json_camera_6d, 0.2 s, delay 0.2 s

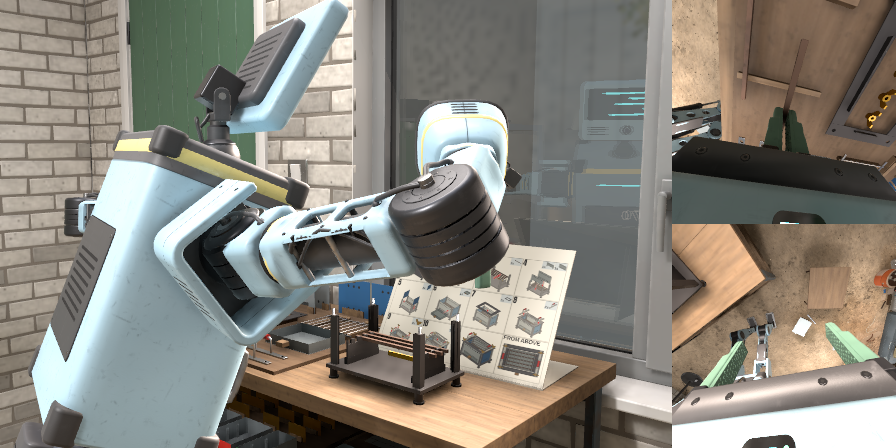R 171 69 971, 1 99 11, 46 10 -88, 110. L -298 198 1721, 0 99 11, 68 -8 73, 6. Base. Camera 482, 0 -99 -11
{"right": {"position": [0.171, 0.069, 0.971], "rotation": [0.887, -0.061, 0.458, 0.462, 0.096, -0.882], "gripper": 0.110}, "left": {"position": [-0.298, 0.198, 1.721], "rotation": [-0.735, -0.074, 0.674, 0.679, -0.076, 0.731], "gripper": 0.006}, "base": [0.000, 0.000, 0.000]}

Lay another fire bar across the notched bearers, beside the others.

{"right": {"position": [0.171, 0.069, 0.971], "rotation": [0.887, -0.061, 0.458, 0.462, 0.096, -0.881], "gripper": 0.110}, "left": {"position": [-0.209, 0.175, 1.678], "rotation": [-0.734, -0.070, 0.676, 0.679, -0.075, 0.730], "gripper": 0.000}, "base": [0.000, 0.000, 0.000]}
